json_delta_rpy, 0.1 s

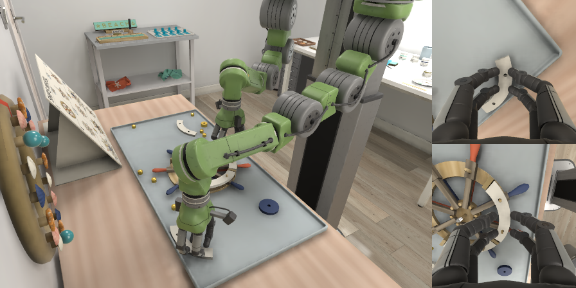R 403 7 73, 1 0 -100, -100 2 -1, 22, tips 18 -19 147, 18 19 147, -18 18 146, -18 -19 146. L 663 283 26, 0 1 -100, 78 63 0, 13, tips 19 14 145, 18 -15 146, -18 -16 146, -18 16 146. Base. Camera 881 723 630, -43 -72 -54, -87 50 3

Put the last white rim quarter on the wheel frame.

{"right": {"position": {"x": 1.1, "y": -6.5, "z": 0.5}}, "left": {"position": {"x": 0.1, "y": 0.3, "z": 6.9}, "grip": 0.00}}
